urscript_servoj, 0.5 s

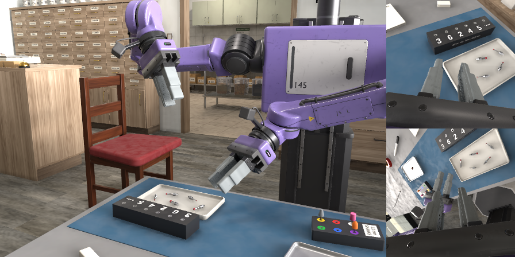R joints 143 99 56 123 80 99 31, 425 -329 238, 29 44 -85, -46 -72 -52, 26. L joints 85 3 72 98 7 60 64, 475 -205 69, 60 -56 -57, -71 -70 -7, 28. Torso joints 674. Camera 1156 -46 347, -93 -30 -22, -30 95 0
servoj([2.4944, 1.7229, 0.9836, 2.1409, 1.3876, 1.7192, 0.5472]) # right
rq_move(183) # right
servoj([1.4809, 0.0453, 1.2534, 1.7036, 0.1172, 1.0387, 1.1184]) # left
rq_move(179) # left
set_torso([0.674])

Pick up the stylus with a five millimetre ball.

servoj([2.4876, 1.6946, 0.9308, 2.1230, 1.4804, 1.6343, 0.6249]) # right
servoj([1.4285, -0.1189, 1.2670, 1.5521, 0.2051, 1.1592, 1.1395]) # left
